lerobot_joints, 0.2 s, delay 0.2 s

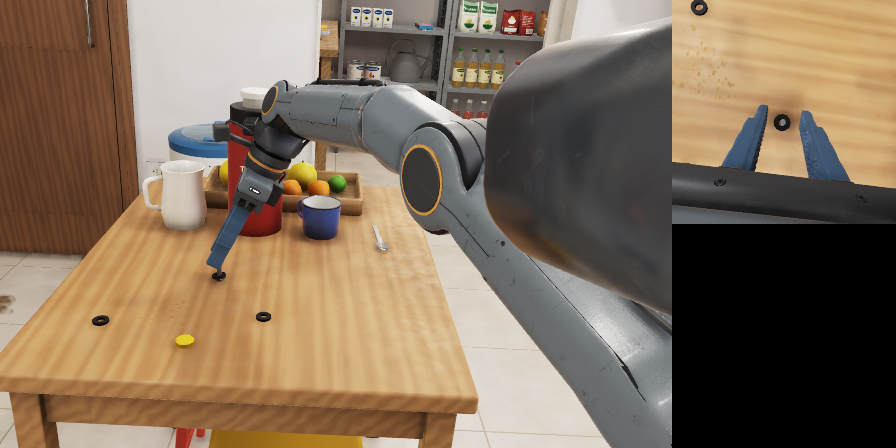R joints -27 63 36 25 71 -71, 817 487 799, -2 43 -90, 100 4 0, 40. Torso joints 438. Camera -132 313 1250, 93 -2 -38, 0 -100 6
{"j1.pos": -27.0, "j2.pos": 62.9, "j3.pos": 36.3, "j4.pos": 24.5, "j5.pos": 71.4, "j6.pos": -71.5, "grip.pos": 31, "t1.pos": 437.9}

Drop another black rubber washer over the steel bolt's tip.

{"j1.pos": -27.6, "j2.pos": 58.2, "j3.pos": 42.2, "j4.pos": 22.3, "j5.pos": 68.3, "j6.pos": -64.0, "grip.pos": 31, "t1.pos": 438.0}
